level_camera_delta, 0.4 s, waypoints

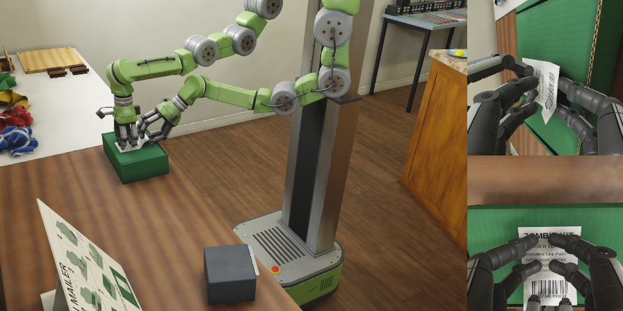R -347 714 1303, -2 100 -2, -49 1 87, 10, tips 18 -15 143, 18 11 143, -18 12 143, -18 -12 143. L -288 700 1340, -71 64 -29, 56 77 31, 20, tips 18 20 146, 18 -16 147, -18 -16 147, -18 16 146. Base. Camera 800, 2 50 87, 100 -3 0

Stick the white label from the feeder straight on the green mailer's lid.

R502519507502501498513t501495503i500508503m500508503r500492503 L512500506501500500480t500488496i500517493m500516493r500484495 B500501500
